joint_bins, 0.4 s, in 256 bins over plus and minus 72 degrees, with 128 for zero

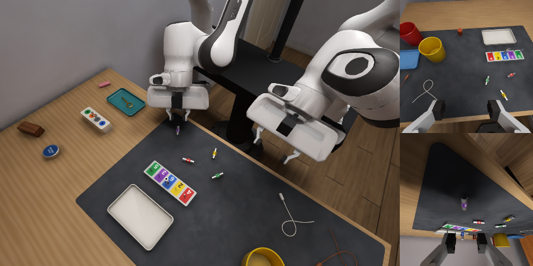R joints 87 40 -50 119 93 23 -73, 582 -7 75, 40 33 -86, -64 77 0, 30. L joints 16 -3 -17 138 -132 0 -49, 561 300 189, 71 0 -71, 0 -100 0, 60. Camera 868 314 600, -45 -35 -82, -66 75 4

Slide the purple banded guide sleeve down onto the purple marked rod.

121 137 134 121 137 128 123 94 128 128 128 128 128 128 128 192
